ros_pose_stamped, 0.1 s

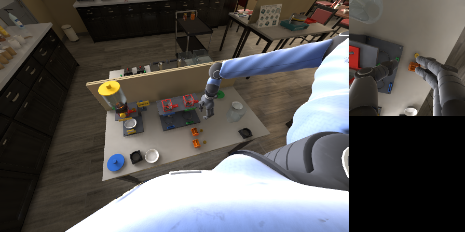R 572 -381 194, 0 -1 -100, -97 -22 0, 43, tips 0 -33 176, 15 32 178, -15 33 178. Base. Head -15 56. Camera 125 -27 934, 54 -14 -83, -26 -97 0
pose: {position: {x: 0.5720, y: -0.3807, z: 0.1945}, orientation: {x: 0.782, y: -0.623, z: 0.003, w: 0.005}}
gripper: {position: 0.0432}
thumb: {thumb_x: 0.0000, thumb_y: -0.0329, thumb_z: 0.1764}
index: {index_x: 0.0152, index_y: 0.0324, index_z: 0.1782}
middle: {middle_x: -0.0152, middle_y: 0.0332, middle_z: 0.1779}
base: {forward: 0.0000, left: 0.0000, turn_left: 0.000}
head: {pan: -0.260, tilt: 0.977}

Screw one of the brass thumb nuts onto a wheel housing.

pose: {position: {x: 0.5447, y: -0.3790, z: 0.1458}, orientation: {x: 0.799, y: -0.601, z: 0.002, w: 0.000}}
gripper: {position: 0.0466}
thumb: {thumb_x: 0.0000, thumb_y: -0.0354, thumb_z: 0.1767}
index: {index_x: 0.0152, index_y: 0.0336, index_z: 0.1783}
middle: {middle_x: -0.0152, middle_y: 0.0338, middle_z: 0.1783}
base: {forward: 0.0000, left: 0.0000, turn_left: -0.001}
